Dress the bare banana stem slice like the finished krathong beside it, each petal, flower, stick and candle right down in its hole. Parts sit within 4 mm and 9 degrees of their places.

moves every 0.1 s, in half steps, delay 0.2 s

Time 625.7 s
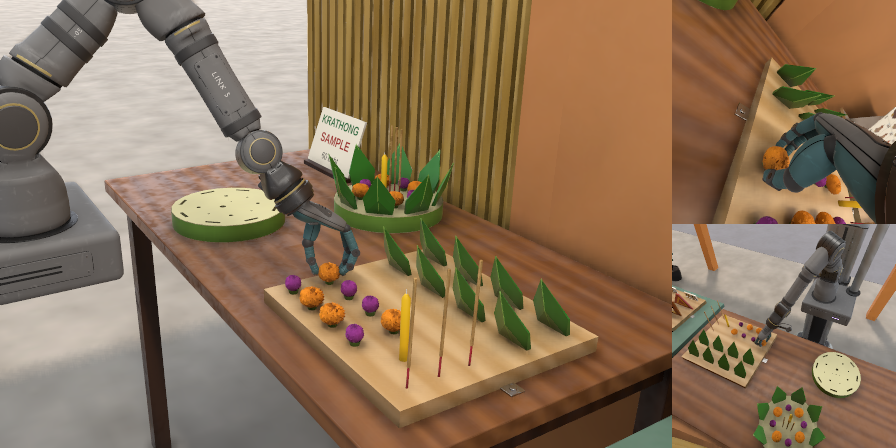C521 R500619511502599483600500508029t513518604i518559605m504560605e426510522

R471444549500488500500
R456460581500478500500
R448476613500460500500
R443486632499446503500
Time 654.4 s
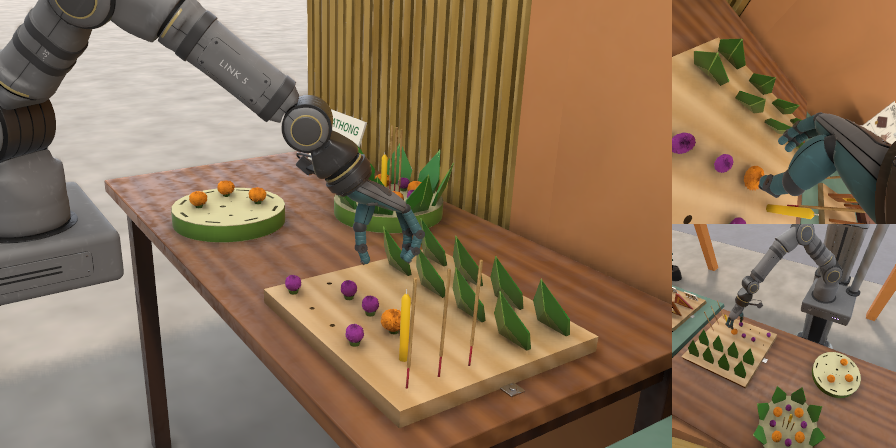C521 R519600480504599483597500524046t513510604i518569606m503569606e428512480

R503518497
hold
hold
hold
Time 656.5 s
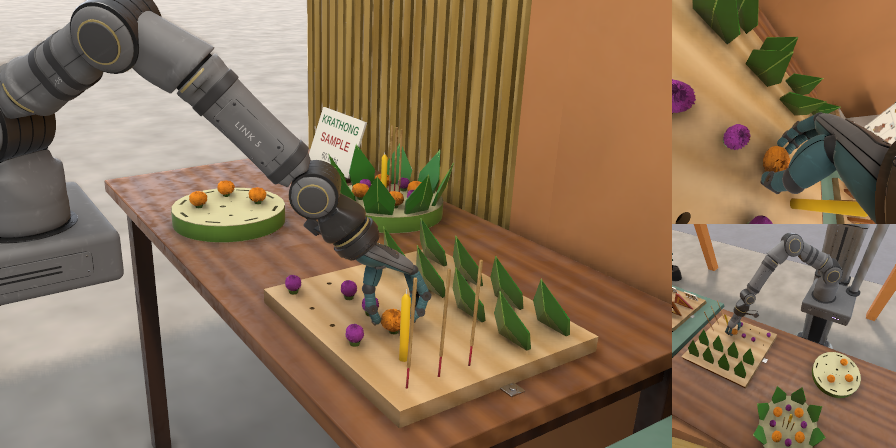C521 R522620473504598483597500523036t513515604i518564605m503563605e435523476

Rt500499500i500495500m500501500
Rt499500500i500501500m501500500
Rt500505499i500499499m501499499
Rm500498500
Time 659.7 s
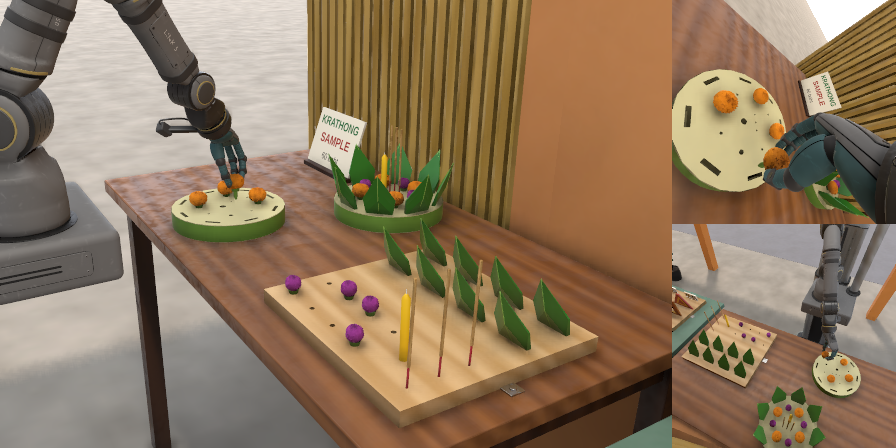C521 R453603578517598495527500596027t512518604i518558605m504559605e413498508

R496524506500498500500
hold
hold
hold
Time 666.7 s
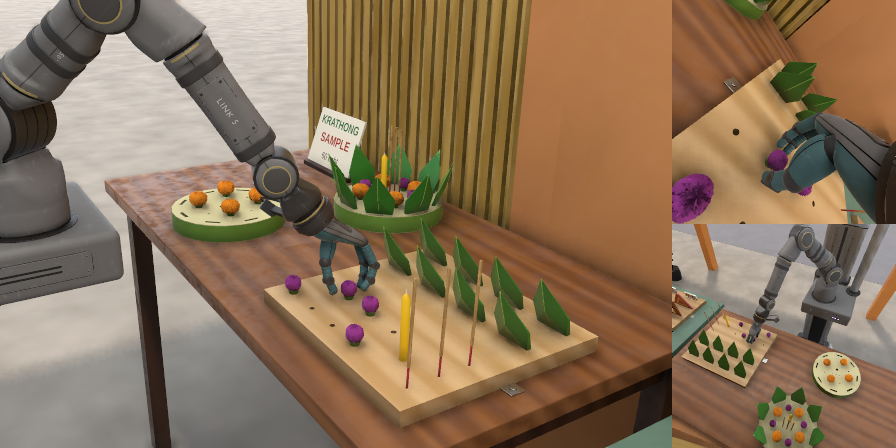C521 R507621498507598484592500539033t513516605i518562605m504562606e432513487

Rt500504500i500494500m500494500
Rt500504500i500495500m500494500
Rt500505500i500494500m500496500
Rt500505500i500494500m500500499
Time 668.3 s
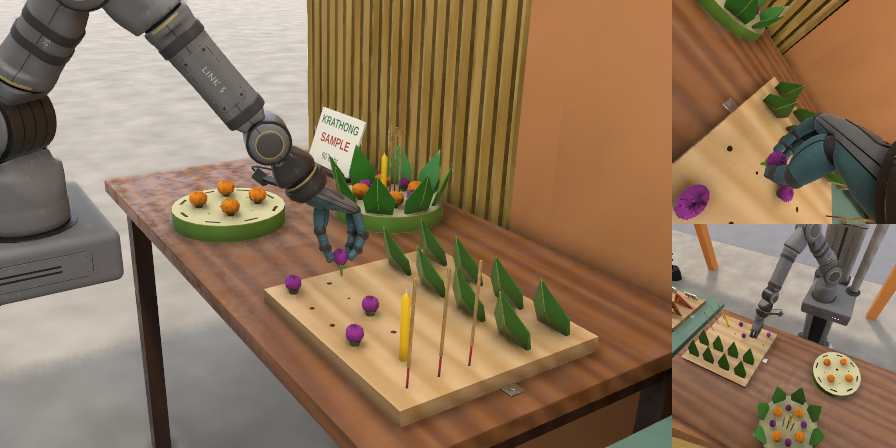C521 R504609503508598484591500542017t513522605i518552606m504552606e424506487

R409488629501418502500t500507498
R409486634500412500500
R409486634502410499500m500497499
R409488634502408499500t500506499
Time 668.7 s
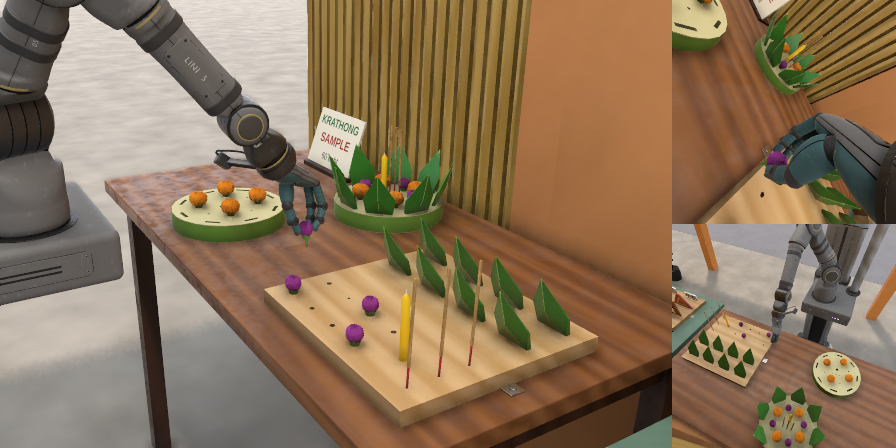C521 R488605526513598488564501577016t513523605i518552605m504552606e419504482

R408488632503410501500e547554467
R409488634503410501500e561558490
R409488634503410501500
R409490634503408501500
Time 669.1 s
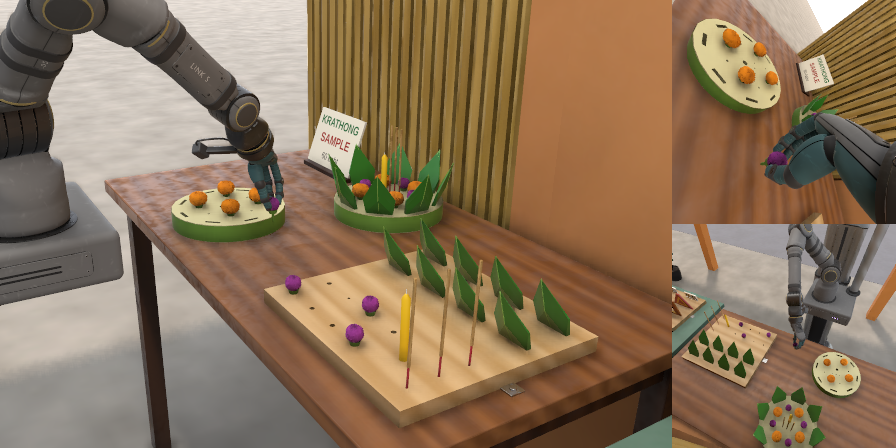C521 R474604546517598495522501598016t513523604i518552605m503552606e423511473

R410490631501410502500
R410490631501410502500
R410490631501414502500
R409494629502420499500
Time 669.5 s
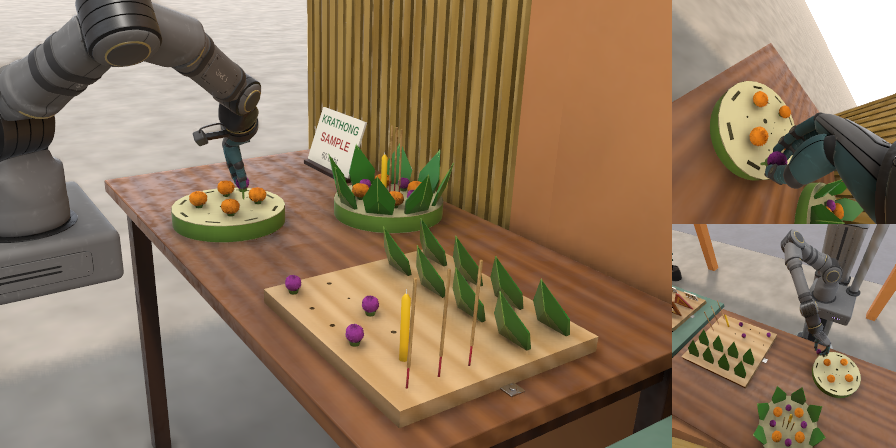C521 R456601573516598506462500592016t513523605i518551605m503552606e435522478

R418504619502436499500
R428516602500456500500
R449530574500476500500
R466540547500488500500
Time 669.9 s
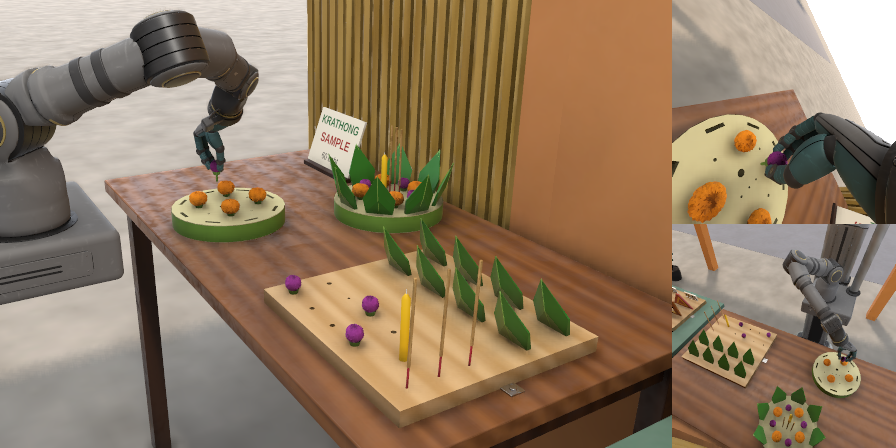C521 R442601593512598513427500568016t513523605i518551605m503552606e446532497

R483540522
R495534509
R501520502
hold
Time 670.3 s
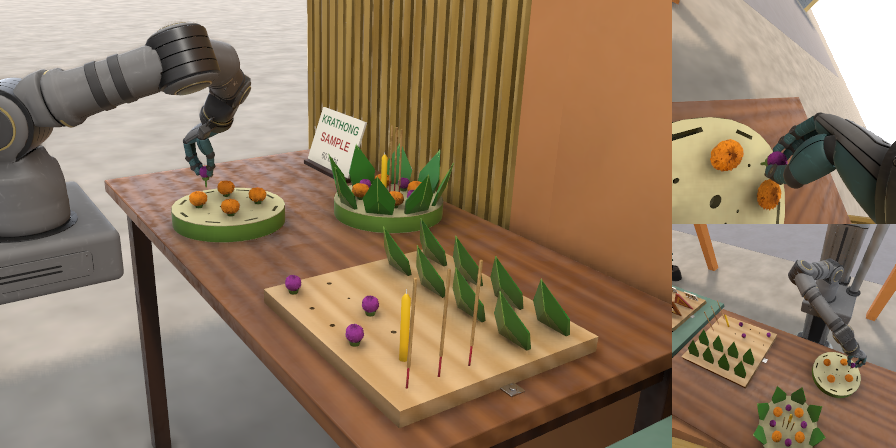C521 R435607603510599513419500559016t513523605i518551605m503552606e448537509

hold
hold
R498508496
R498516496
R498522496
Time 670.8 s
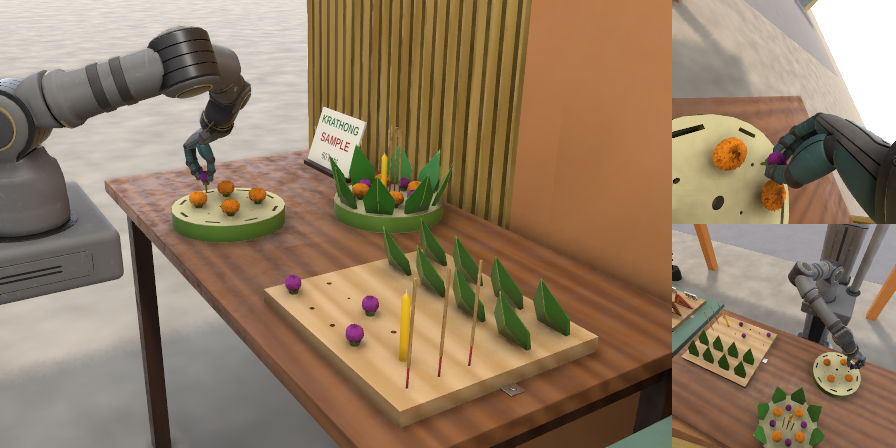C521 R435610604510599514420500559016t513523605i518551605m503552606e448538510

R499520498
R501518497
R502516499
R502516499
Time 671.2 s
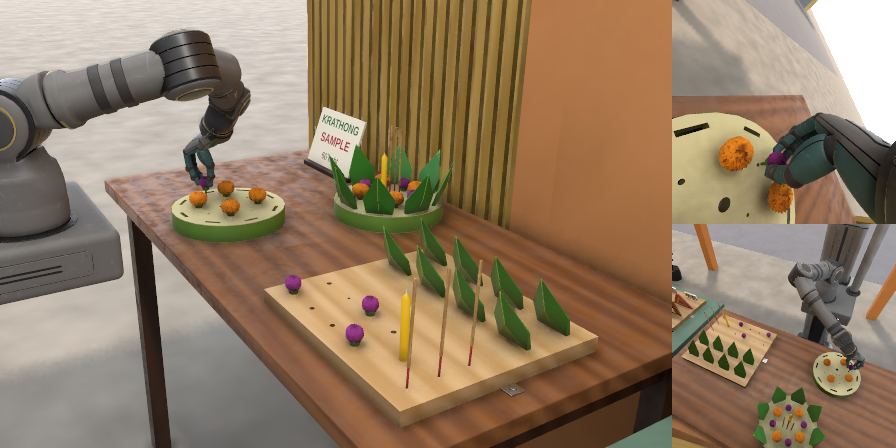C521 R435613603510599514420500559016t513523605i518551605m503552606e448540510

R500518500
R500516500
R500514500
hold
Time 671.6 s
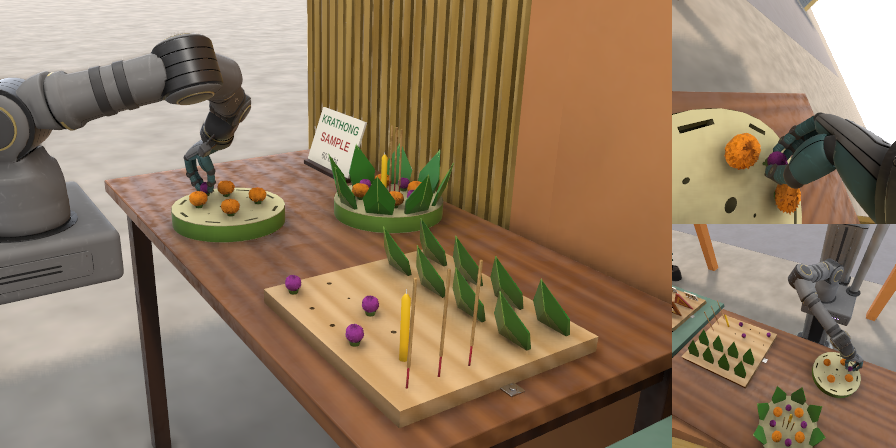C521 R435616603510599514420500559016t513523605i518551605m503552606e449541511

hold
hold
Rt501505499i499497499m500498500
Rt500502500i500499500m500499500
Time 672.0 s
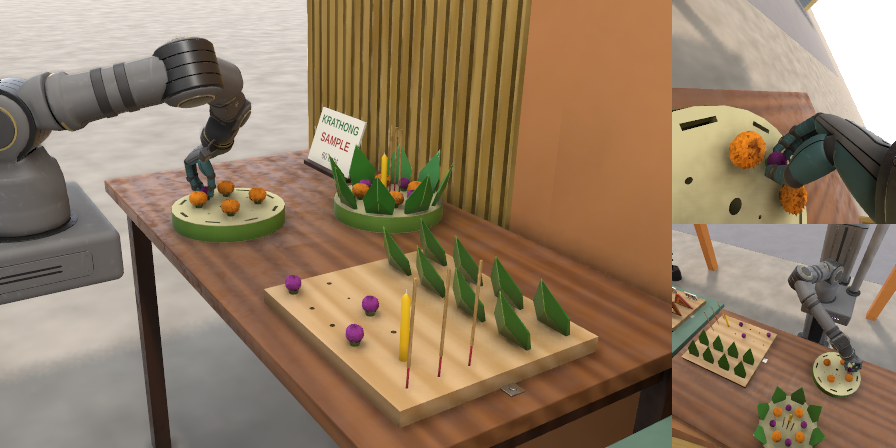C521 R435618603510599514420500559016t513523605i518551605m503552606e449542511

Rt500499500i500501500m500501500
Rt500499500i500501500
Rt500498500i500502500m500502500
Rt500498500i500503500m500503500
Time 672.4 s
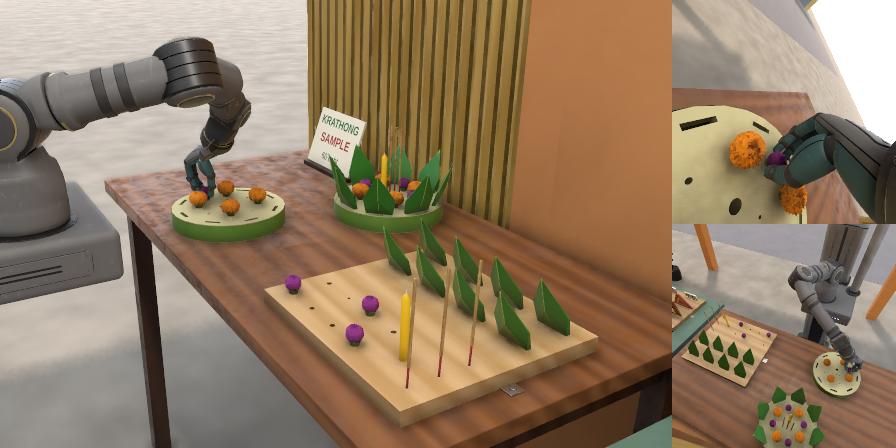C521 R435618603510599514420500559018t513522605i518552606m503553606e449542511

Rt500494500i500507500m500507500
Rt500493500i500509500m500509500
Rt500496500
hold
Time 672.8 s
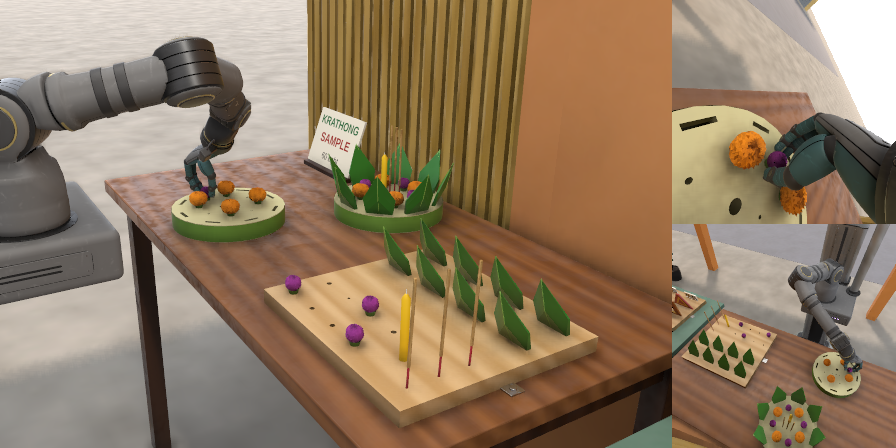C521 R435618603510599514420500559026t513518605i518557606m503558606e449542511

Rm500501500
Rm500500499
R501498497
R501484497
R501468497
R506450489500502500500
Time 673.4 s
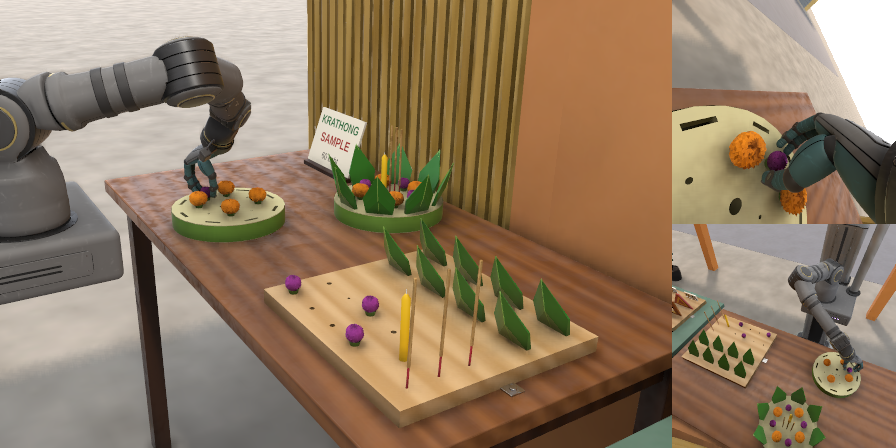C521 R435618603510599514420500559035t513515605i518563606m503563605e449542511

R516444476501506502500e497474462
R538452447501522502500e495468431
R559468423500538500500
R578484407500562500500
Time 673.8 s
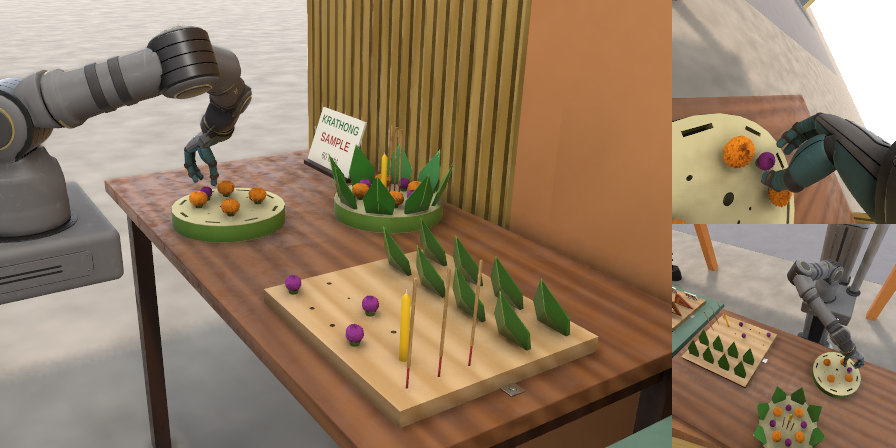C521 R436611602511598514420500560035t513515605i518563606m503563605e448538508

R588494404500578500500
R592500405500590500500
R593504407498592501500
R589504408498594501500
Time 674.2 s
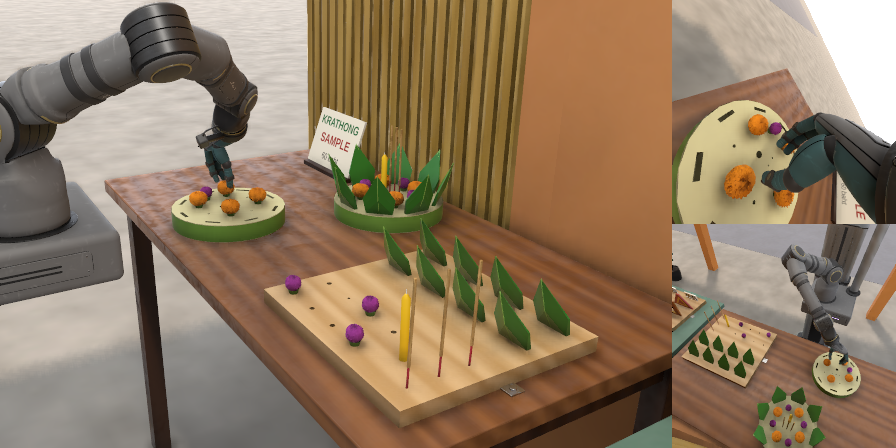C521 R450607585515598509449500586035t513515605i518563606m503563605e444530492

R586504405500594500500
R578502402500594500500
R570502397500592500500
R559502393498592501500
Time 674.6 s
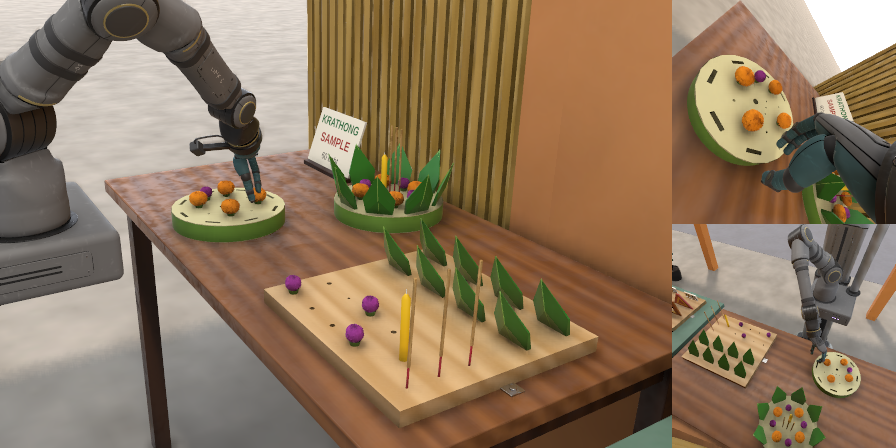C521 R463608571517599501496500600035t513515605i518563606m503563605e433515487

R550502388497594499500
R542500383497594499500
R538498378499594498500
R532498374499594498500
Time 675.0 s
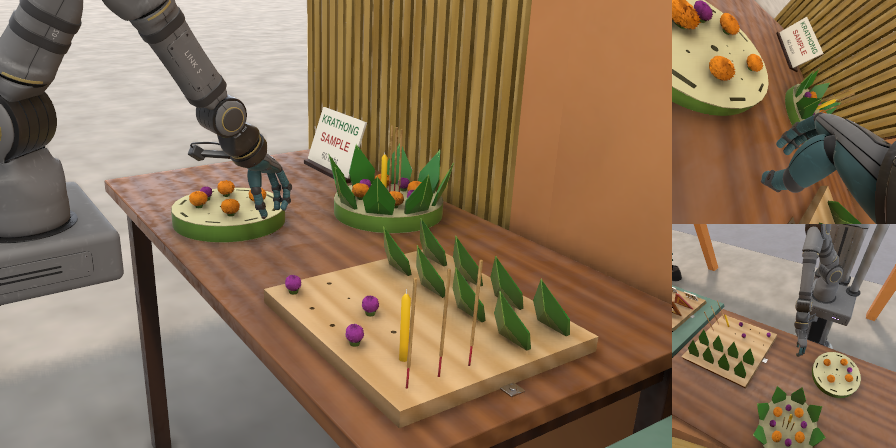C521 R475609549513599490556501583035t513515605i518563606m503563605e420502497

R528500371497594499500
R527504367497590499500
R528510365498582501500
R530520375498564501500
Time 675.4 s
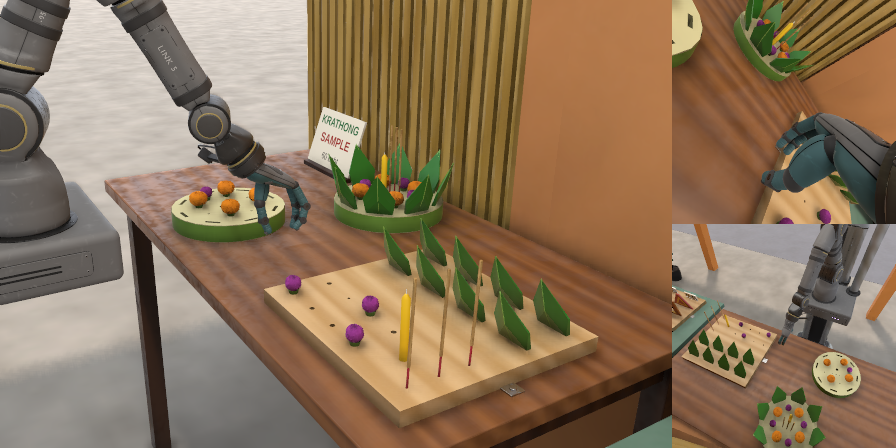C521 R480608527507599485592500539035t513515605i518563606m503563605e411497508

R530532396496542502500
R523548432496520502500
R513556464
R506552489
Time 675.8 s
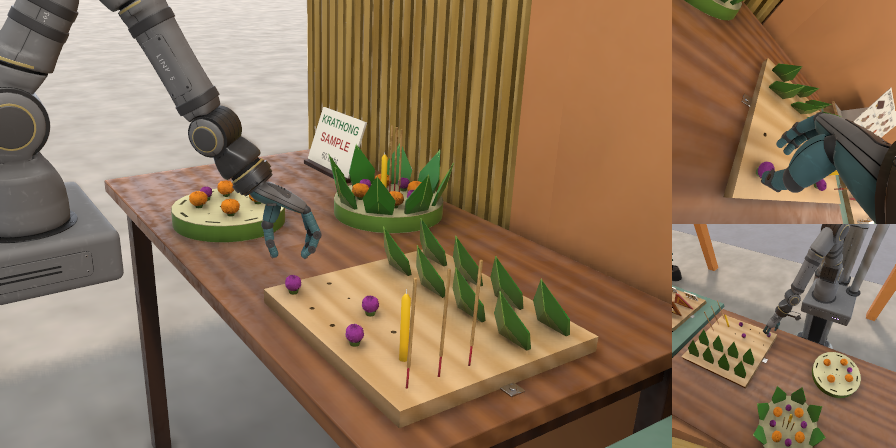C521 R485611506501599483600499503035t513515605i518563606m503563605e414499512

R502540499500500500500
R499524503
hold
hold
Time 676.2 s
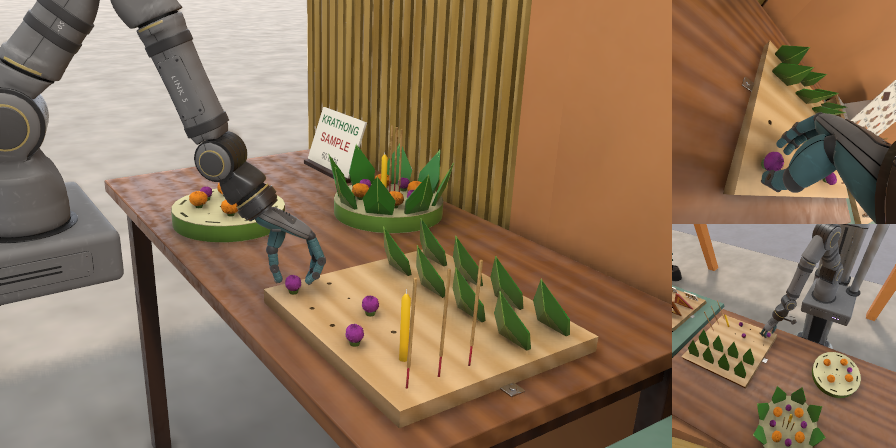C521 R486619503500598483600500502035t513515605i518563606m503563605e422504511

hold
Rt500504500i500496500m500498500
Rt500506500i500494500m500495500
Ri500494500
Rt500505500i500494500m500495500
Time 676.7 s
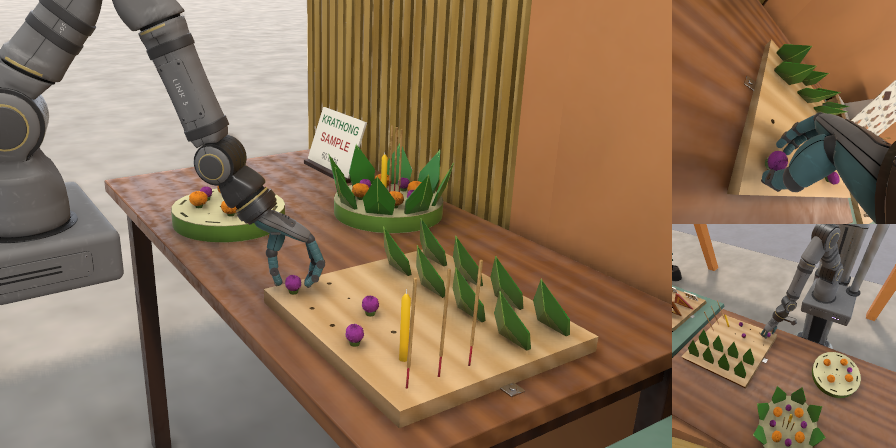C521 R486621504500599483600500501034t513516605i518562606m503562605e423504511

Rt500505500i500494500m500495500
Rt500505500i500494500m500495500
Rt500500499m500495500
Rt500504499i500497499m500500499
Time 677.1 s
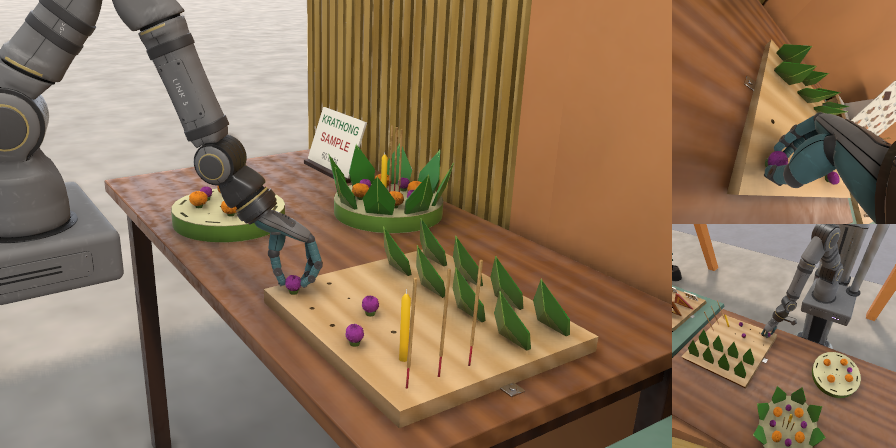C521 R486621504500599483600500501020t513523605i518554606m503556605e423504511

R502496499t500507498i499496498m500500499
R501480497t500508498
R500460500m500498500
R498442510t500505499m500498500
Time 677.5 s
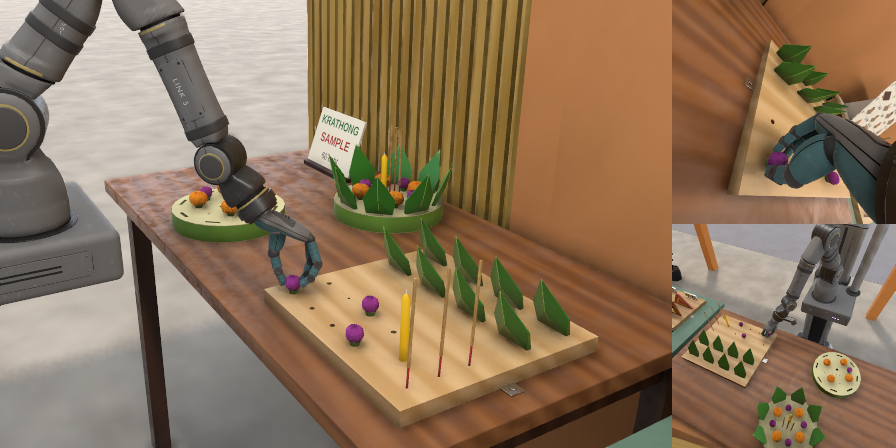C521 R486620503500598483600500501018t513523604i518552605m503555605e423504511

R492436527500498500500
R484444559500492500500
R473460591500484500500
R464476621500472500500e447490540
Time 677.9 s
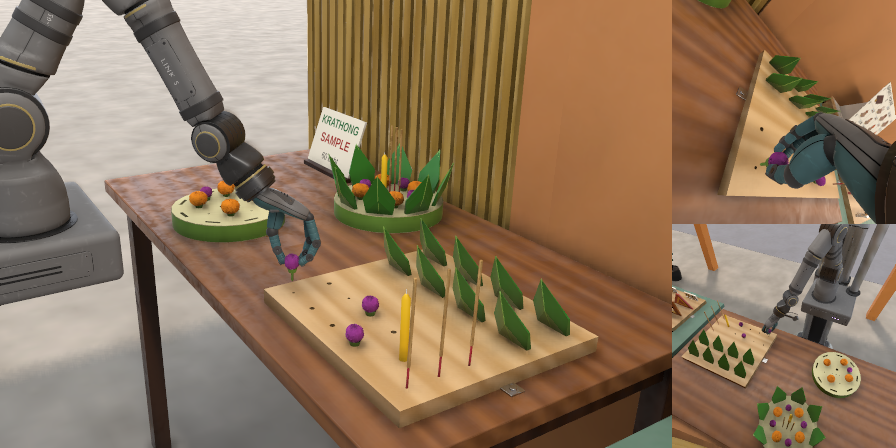C521 R485611506501598483600500502017t513524604i517552605m503555605e416500513

R461486640500462500500e455492532
R456490649498456501500e462496529
R455492651499454503500e467500529
R455492651501454502500e468502533
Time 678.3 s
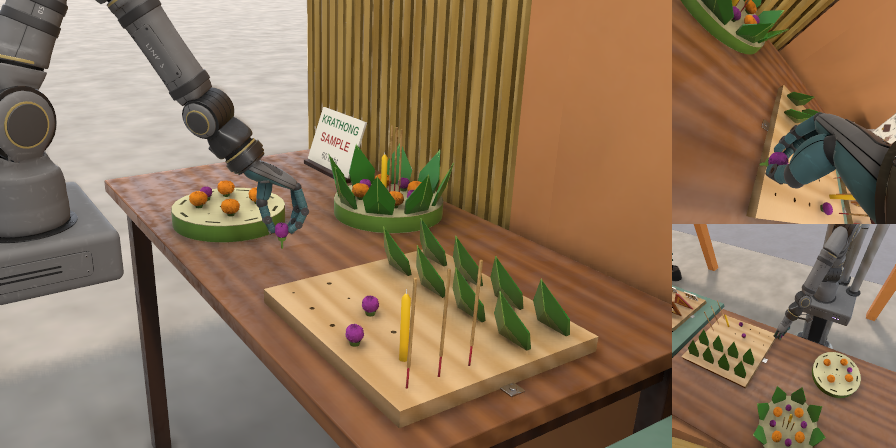C521 R479606527504598483598499519017t513524604i517552605m503555605e406498519

R455492651503452501500
R455490651502452499500t501504499
R455490651500452500500t501505499
R455490651500454500500m500498499
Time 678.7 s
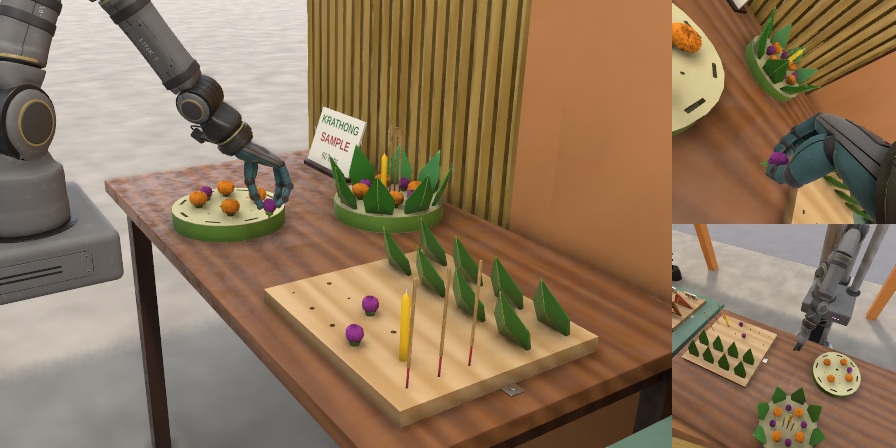C521 R471605553508598484589500546016t513524604i517552605m503555605e400498525

R455490651500454500500
R457490650503454501500
R457492646503456501500
R463498633503464501500
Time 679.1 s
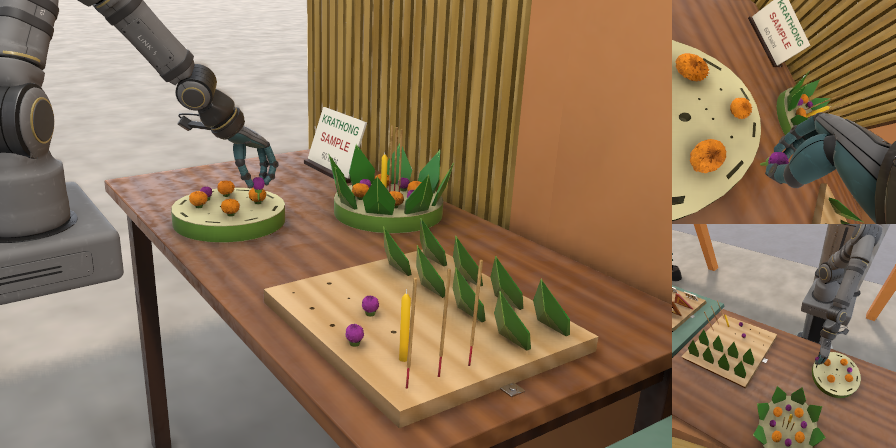C521 R464604580512598487573500569016t513525604i517552605m503554605e394502535

R466504616500476500500
R474516587500486500500
R482526560
R492530532
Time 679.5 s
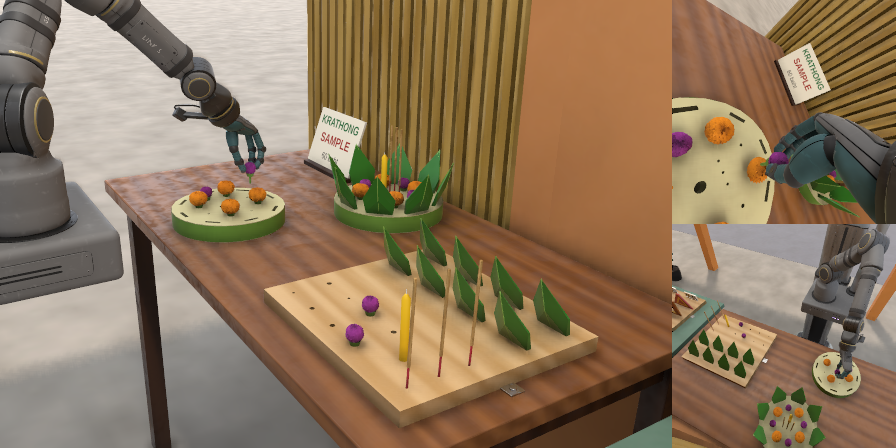C521 R457604603514598489557501582016t513525604i517552605m503554605e391508544

R499528513
R501518502
hold
hold
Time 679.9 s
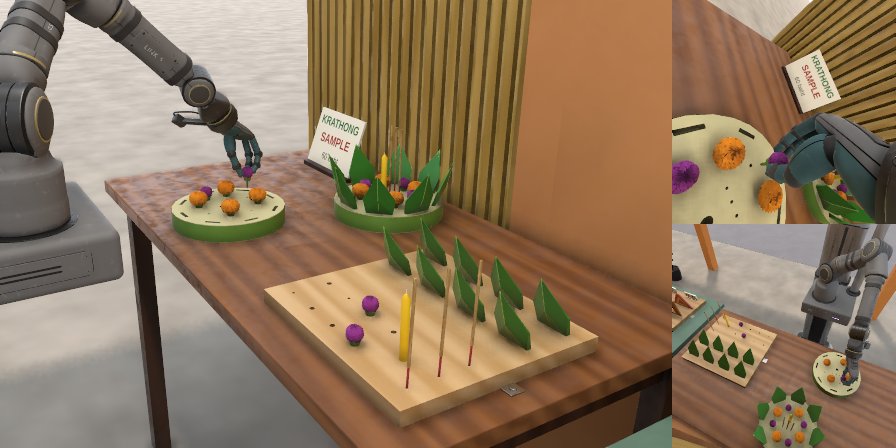C521 R456609609514598490556500583016t513525604i517552605m503554605e390513550

hold
hold
R503510497505500507500
R503516497508500510500
R505518496508500510500
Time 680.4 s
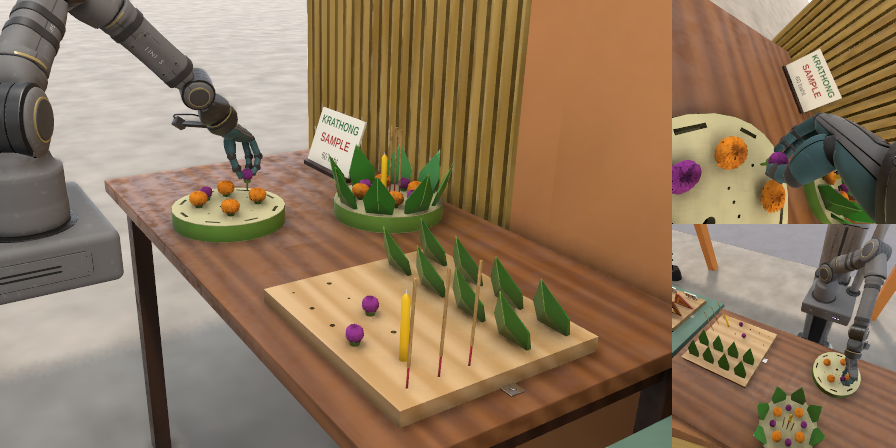C521 R455610609514598490556500583016t513525604i517552605m503554605e391513550

R501514497
R500514500
R500516500
R502518499
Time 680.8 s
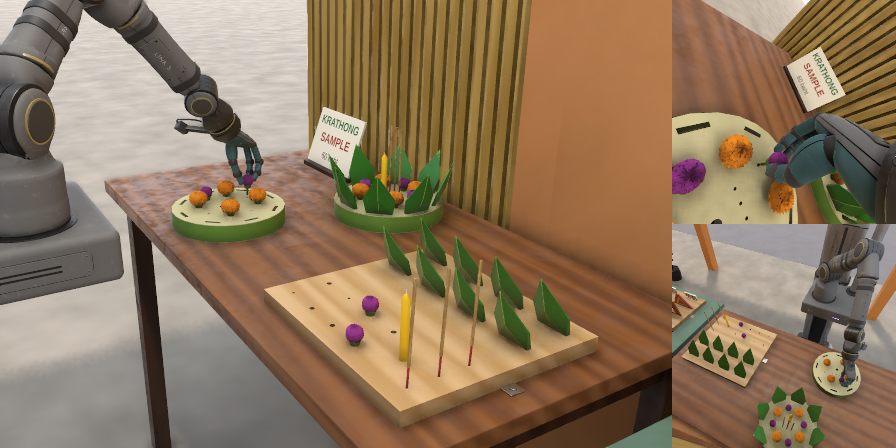C521 R456613609510599494556499583016t513525604i517552605m503554605e400512547

R501520497
R501516497
R502514499t499505499
hold
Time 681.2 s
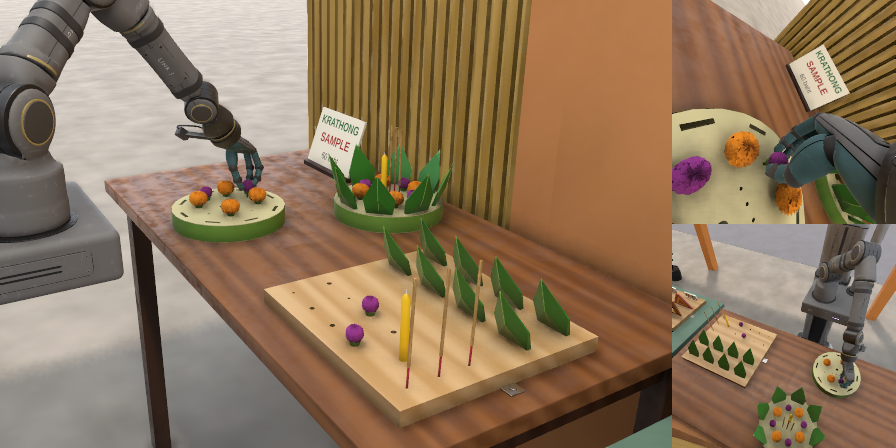C521 R455616609510599494556499583016t513525604i517552605m503554605e403513546

hold
hold
hold
hold
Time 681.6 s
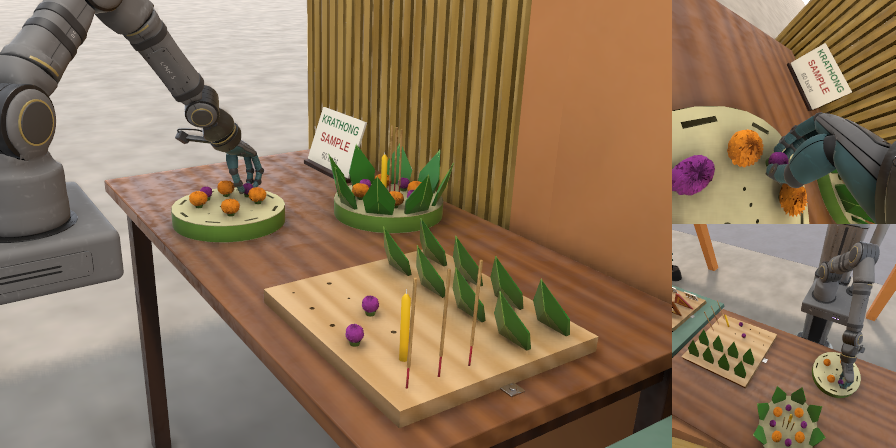C521 R456618609510599494556499583016t512525604i517552605m503554605e405514546

R501500497
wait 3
Rt500502500i500498500m500499500
Rt500499500i500501500m500499500
Rm500501500
